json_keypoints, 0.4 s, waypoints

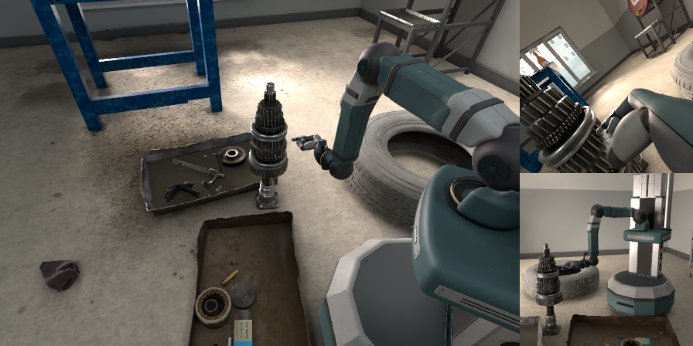R 566 -337 415, 98 1 -19, 0 -100 -5, 0, tips 21 44 80, 18 47 124, 6 44 75. Camera 267 544 1083, 33 -66 -67, -89 -46 1
{"arm": {"points": [448.2, -338.2, 438.4, 565.9, -326.6, 415.6, 566.0, -346.6, 414.7], "thumb": [21.1, 43.8, 80.3], "index": [17.6, 47.5, 124.5], "middle": [6.1, 43.6, 74.5]}}

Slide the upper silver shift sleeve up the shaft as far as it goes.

{"arm": {"points": [444.4, -370.5, 429.5, 564.0, -365.1, 416.0, 563.0, -385.0, 414.3], "thumb": [21.1, 43.9, 80.0], "index": [16.8, 48.4, 124.1], "middle": [6.2, 43.2, 74.9]}}
